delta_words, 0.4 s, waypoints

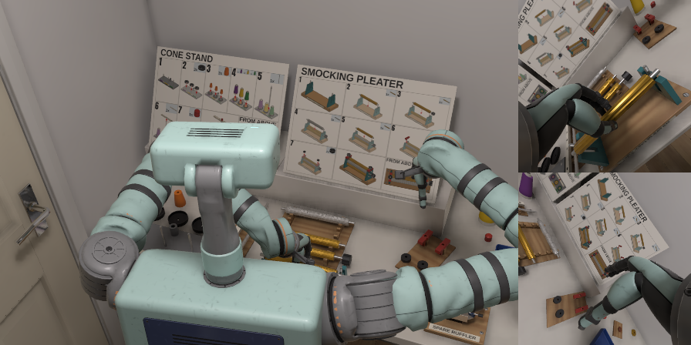R 278 932 1054, 0 100 0, 4 0 100, 81, tips 13 -10 103, 18 89 104, 3 90 105. L 1 1099 1006, -1 100 1, -41 0 -91, 16, tips 12 -25 104, 20 -53 105, 5 -53 105. Base. Camera 1998, -6 63 78, 100 9 0

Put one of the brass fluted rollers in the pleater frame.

R right 0t500500500i500500500m500500500 L down 26 tipaway 0 close 15t502480493i499509497m499510496 B500500500
